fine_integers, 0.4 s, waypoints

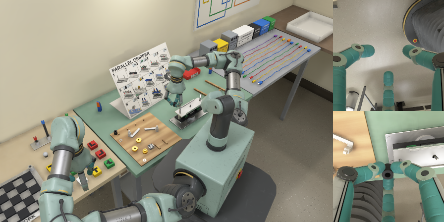R 390 -342 148, 1 0 -100, -79 -61 -1, 12, tips 0 -15 146, 11 6 146, -13 7 146. L 353 321 299, 0 0 -100, 0 -100 0, 50, tips 0 33 147, 29 -16 147, -29 -17 146. Base. Camera -174 648 1130, 39 -63 -67, -84 -55 3
38971,-34152,14763,-28124,13876,-128,1210,0,-1455,14575,1131,593,14586,-1297,719,14585,35288,32069,29863,-31413,-15,28,5013,0,3319,14682,2858,-1634,14663,-2866,-1651,14615,0,0,0

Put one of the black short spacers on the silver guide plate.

36464,-36259,14701,-28202,13846,-34,0,0,-777,14281,151,162,14088,-290,210,14078,35311,32079,29852,-31407,-13,28,5054,0,3340,14688,2892,-1644,14672,-2873,-1659,14598,-3,-11,-4
